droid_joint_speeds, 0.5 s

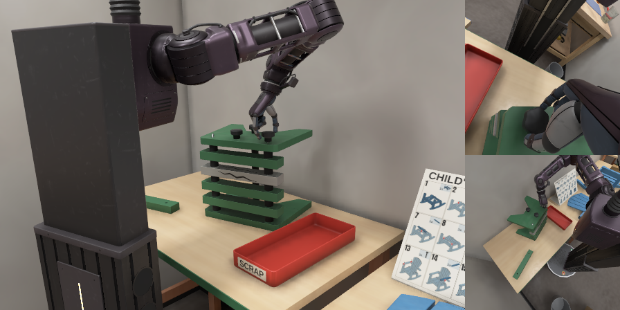R joints 112 44 -128 105 125 -66 -98, 418 -167 1046, 20 -16 -97, -75 61 -26, 27, tips 13 13 104, 13 67 106, 6 37 57, -9 34 50, -19 35 45. Torso joints 766. Base. Camera -635 -665 1290, 83 49 -26, 50 -87 -4

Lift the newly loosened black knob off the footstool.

[-0.05, 0.39, 0.14, 0.38, -0.81, 0.54, 2.54, 0.66, 0.000, 0.000, 0.000, 0.000, 0.000, 0.000, 0.000, 0.000, 0.005, 0.000, 0.000, 0.005, -0.001, -0.001, 0.006, 0.000, 0.000, 0.000, 0.000]
